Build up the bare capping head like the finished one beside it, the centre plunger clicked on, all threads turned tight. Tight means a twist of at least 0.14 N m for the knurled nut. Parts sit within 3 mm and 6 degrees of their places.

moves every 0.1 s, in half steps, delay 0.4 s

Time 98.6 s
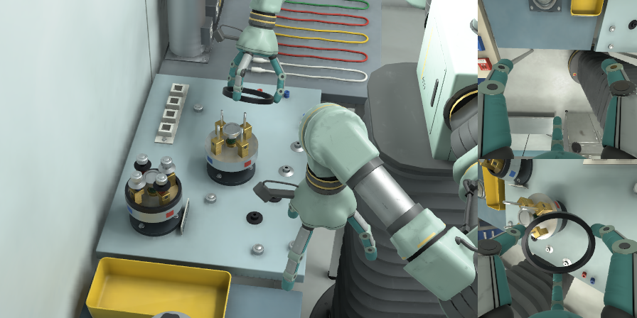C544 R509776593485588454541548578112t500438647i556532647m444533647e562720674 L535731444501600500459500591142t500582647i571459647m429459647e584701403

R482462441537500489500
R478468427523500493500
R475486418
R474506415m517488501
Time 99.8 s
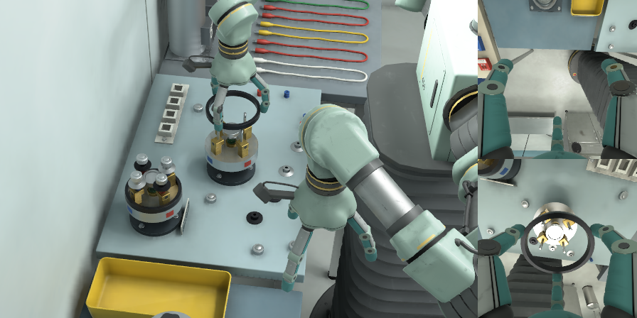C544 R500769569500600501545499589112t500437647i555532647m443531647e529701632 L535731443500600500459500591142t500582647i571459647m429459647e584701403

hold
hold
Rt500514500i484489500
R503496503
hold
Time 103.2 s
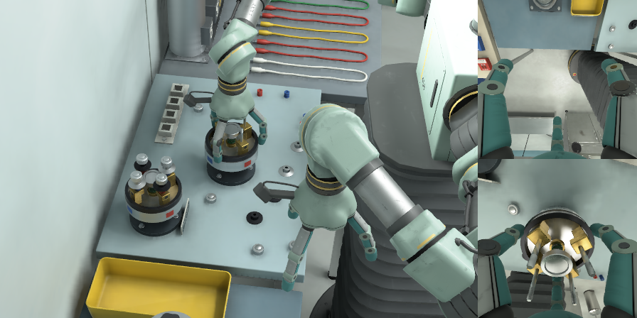C544 R500791568500600500545500589112t500437647i556531647m444531647e527715631 L535731443500600500459500591142t500582647i571459647m429459647e584701403

R501454503t500497500i502501500m498501500
R502426501t500496500i503502500m497501500
R504408501t500493500i505503500m495503500
R504408501t500495500m496503500
R501420503i502502499m498502499
R501446503
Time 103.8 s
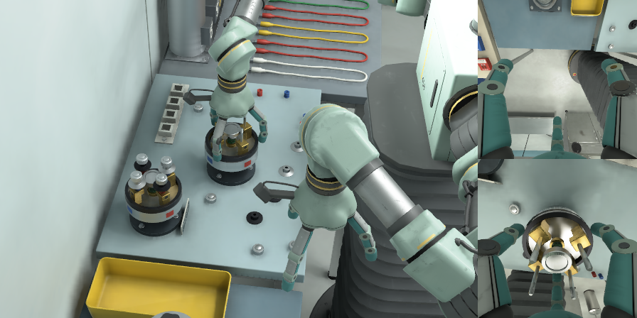C544 R500788568500600500545500589116t500435647i558532647m442533647e528714631 L535731443500600500459500591142t500582647i571459647m429459647e584701403

hold
hold
hold
hold
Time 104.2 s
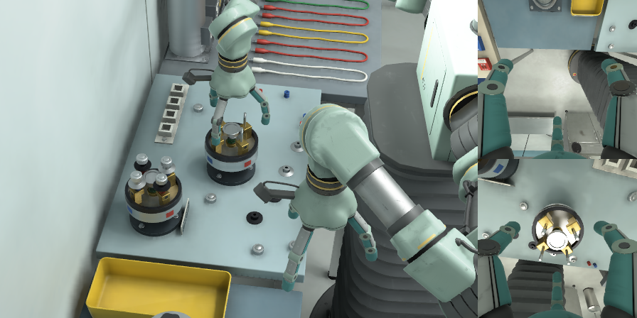C544 R500776568500600500545500589127t500428647i562535647m438535647e528705632 L535731443500600500459500591142t500582647i571459647m429459647e584701403

Rt500519501i484491501m516491501
Rt500538502i474486502m526486502
Rt500538501i475486501m526486501
Rt500531498i478488500m522488500
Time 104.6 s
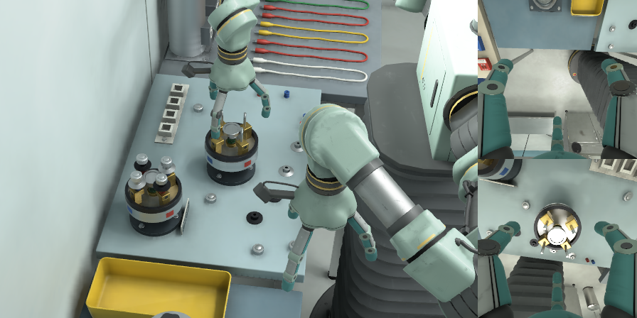C544 R500771568500600500545500589127t500428647i562535647m438535646e529702632 L535731443500600500459500591142t500582647i571459647m429459647e584701403

Rt500516497i481488498m519489498
Rt500507498i485491498m514491498
hold
hold
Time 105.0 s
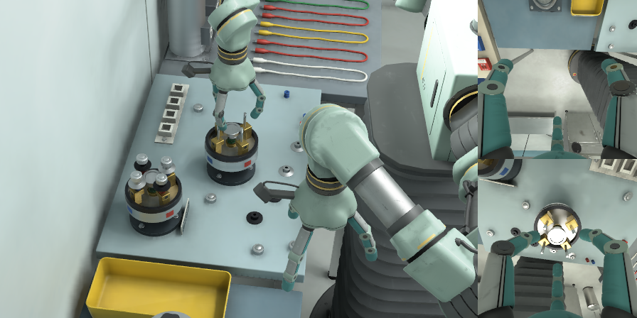C544 R500771568500600500545500589074t500460649i541524648m459524648e529702632 L535731443500600500459500591142t500582647i571459647m429459647e584701403

Rm502499500
hold
hold
R510482508t500503499i497498499m503499499
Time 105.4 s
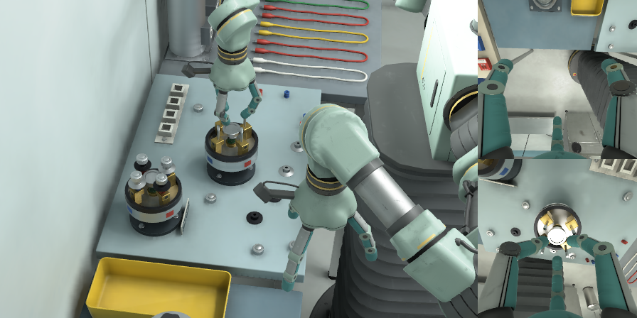C544 R500771568500600500545500589035t500475646i522513646m477513646e529702632 L535731443500600500459500591142t500582647i571459647m429459647e584701403

R523472518t500511496i486492494m514492494
R554476546t500504499i496498499m505497499
R587498574t500511495i486492493m514492493
R613524597t500495502i506504503m494504503
R622544607
R625560605t500492504
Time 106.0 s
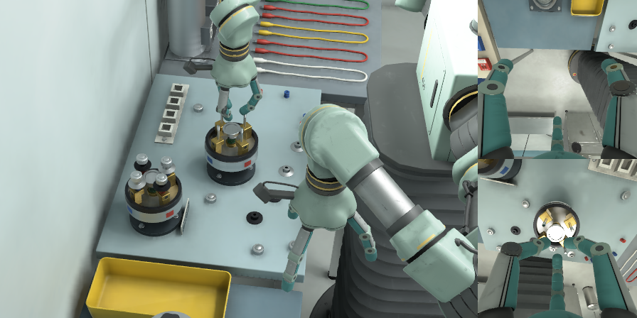C544 R501769569500600500545500589025t500479645i518510645m482510645e529701633 L535731443501600500459500591142t500582647i571459647m429459647e584701403

R622572602
R617584597i502501501
R609596590
R588602572
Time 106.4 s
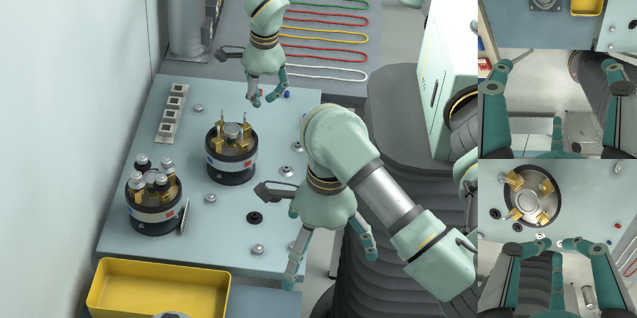C544 R518772584499600500545500589024t500479646i517510645m483510645e538702648 L535731444500600500459500591142t500582647i571459647m429459647e584701403

R565604551
R537588529
R516570514
R505544504
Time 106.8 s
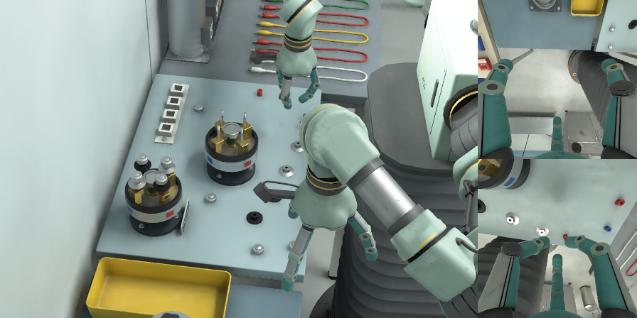C544 R536787599500600500545500589029t500477647i519511646m481511646e550711665 L535731443500600500459500591142t500582647i571459647m429459647e584701403

R502526501
R502512501
hold
hold
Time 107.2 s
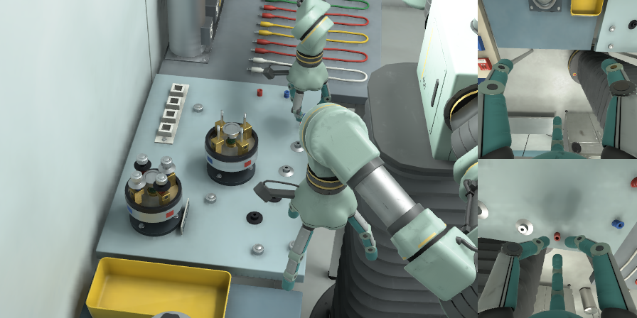C544 R542800604500600500545500589029t500477647i519511647m481511646e557721670 L535731444500600500459500591142t500582647i571459647m429459647e584701403

hold
hold
hold
hold
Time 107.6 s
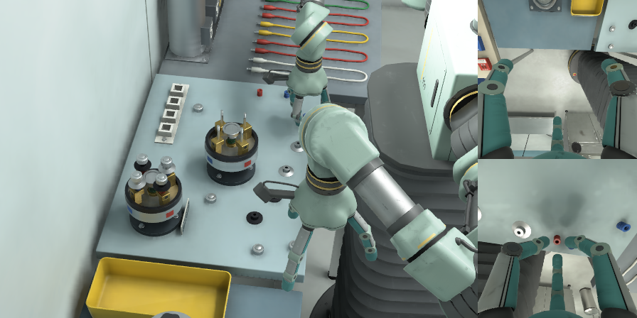C544 R543803604500600500545500589029t500477647i519511647m481511646e557723670 L535731444500600500459500591142t500582647i571459647m429459647e584701403

R501498498
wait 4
R501518503t500506500i496497500m503498500
R501534503
R501540503t500506500i496497500m504498500
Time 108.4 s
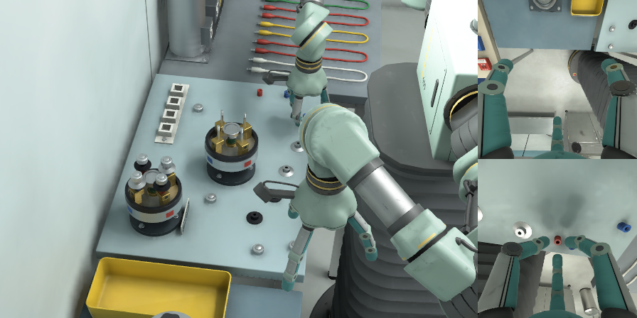C544 R542803604500600500545500589029t500477647i519511647m481511646e556723669 L535731444500600500459500591142t500582647i571459647m429459647e584701403

R502530501t500506500i495498500m504498500
Rt500506500i495498500m504498500
R502506501t500506500i495498500m504498500
Rt500506500i495497500m504497500
Rt500501499i499499499m500499499
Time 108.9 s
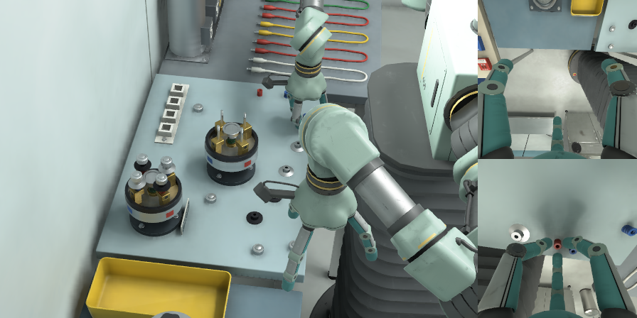C544 R542808604500600500545500589020t500483647i516509647m484510646e556726669 L535731444500600500459500591142t500582647i571459647m429459647e584701403

Rt500505497i494496496m506496497
Rt500508495i489493493m511494494
Rt500511494i486492492m514492492
hold
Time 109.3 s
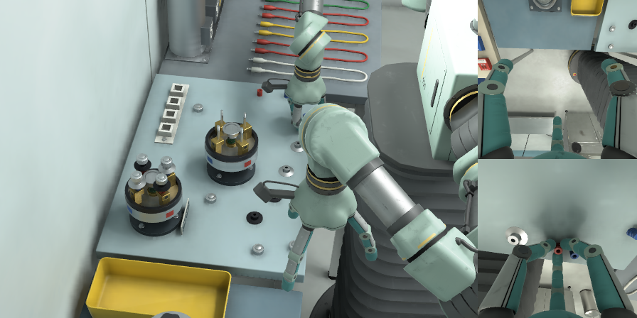C544 R542810604500600500545500589012t500488647i512507647m487508647e556727669 L535731444500600500459500591142t500582647i571459647m429459647e584701403

R502492501
R502486501
R495466496
R481442487500498500500
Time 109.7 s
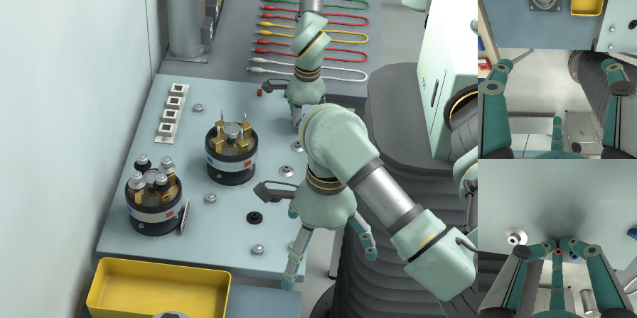C544 R542810604500600500545500589009t500490646i511506646m488507646e556727669 L535731444500600500459500591142t500582647i571459647m429459647e584701403

R456414473
R428396457500496500500
R407388443500496500500e438422445
R395386435500494500500i487495493
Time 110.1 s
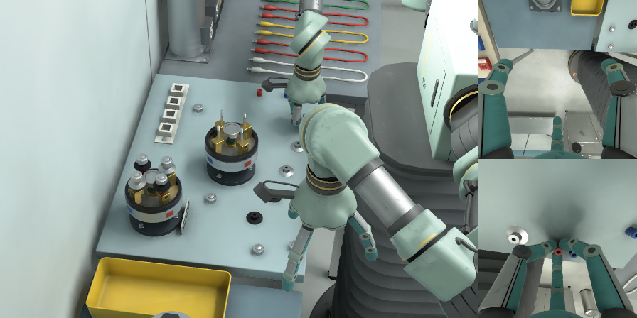C544 R542808604500600500545500589008t500490646i511506646m488507646e556726669 L535731444500600500459500591142t500582647i571459647m429459647e584701403

R390390431500494500500
R385394427500494500500
R385400429500494500500
R383406429
